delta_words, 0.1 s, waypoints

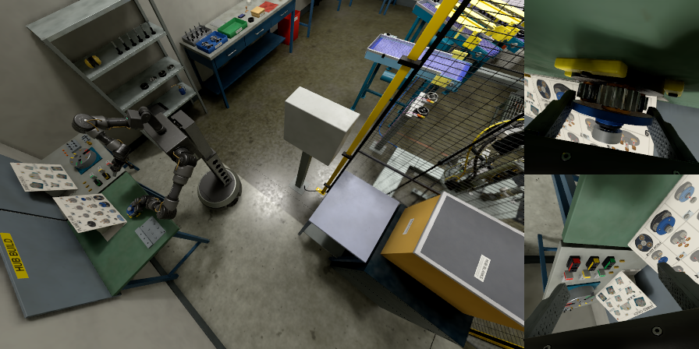R -1242 1143 636, -69 71 -15, 2 -20 -98, 110. L -1198 1346 362, -87 42 -26, 29 -1 -96, 87. Base. Camera 2245, -8 90 43, 100 9 0

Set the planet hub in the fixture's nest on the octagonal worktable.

R right 0 L right 0 tipaway 1 ccw 2 close 21 B500500500
